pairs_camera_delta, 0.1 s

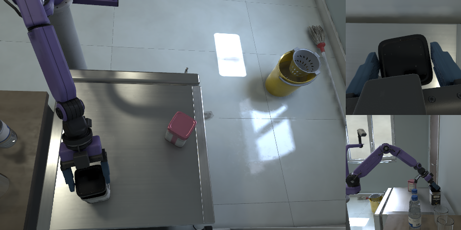R -222 177 689, 6 88 46, -96 18 -22, 81. Camera 1726, 14 -40 -91

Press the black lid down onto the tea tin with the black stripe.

position x=+0 y=+3 z=-2 rotation rx=-0.1 ry=-0.1 rz=-0.2 grip=-10
